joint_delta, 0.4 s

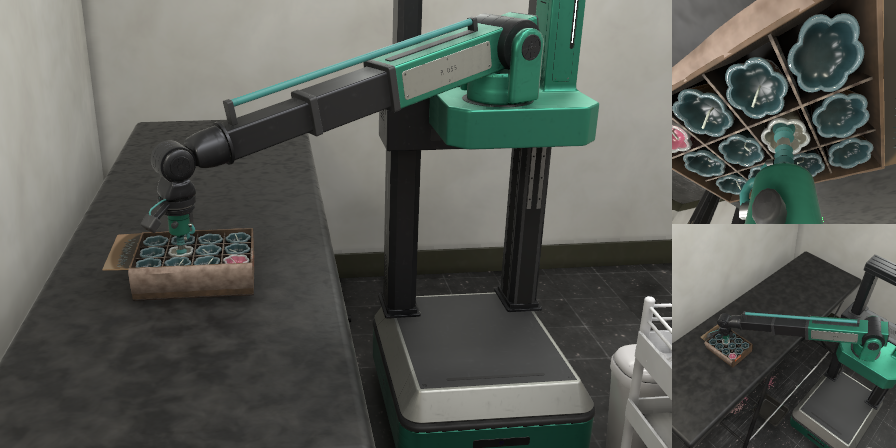R joints 64 79 162 158 0 -80 -52, 401 -704 695, 0 0 -100, -21 -98 0, 40. Torso joints 534. Camera 1776 -527 1314, -92 8 -38, 9 100 -1

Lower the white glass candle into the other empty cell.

R500537496496500463500500
